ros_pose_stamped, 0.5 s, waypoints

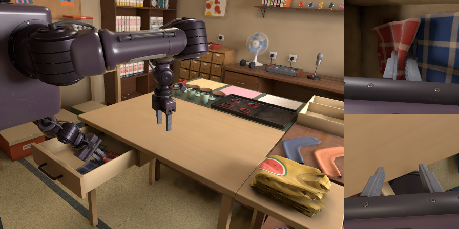R 534 -150 892, 8 -3 -100, -34 -94 0, 59. L 387 68 704, 62 -17 -76, -78 -2 -63, 12. Base. Camera -202 -709 1332, 75 53 -39, 60 -80 6
right_pose: {position: {x: 0.5337, y: -0.1501, z: 0.8917}, orientation: {x: 0.984, y: -0.173, z: 0.042, w: 0.008}}
right_gripper: {position: 0.0595}
left_pose: {position: {x: 0.3873, y: 0.0683, z: 0.7041}, orientation: {x: -0.651, y: 0.677, z: -0.296, w: 0.175}}
left_gripper: {position: 0.0117}
base: {forward: 0.0000, left: 0.0000, turn_left: 0.000}

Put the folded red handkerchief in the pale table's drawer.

right_pose: {position: {x: 0.5338, y: -0.1497, z: 0.8918}, orientation: {x: 0.985, y: -0.167, z: 0.042, w: 0.008}}
left_pose: {position: {x: 0.3737, y: 0.0684, z: 0.7079}, orientation: {x: -0.667, y: 0.669, z: -0.288, w: 0.156}}
left_gripper: {position: 0.0000}
base: {forward: 0.0001, left: -0.0001, turn_left: 0.000}
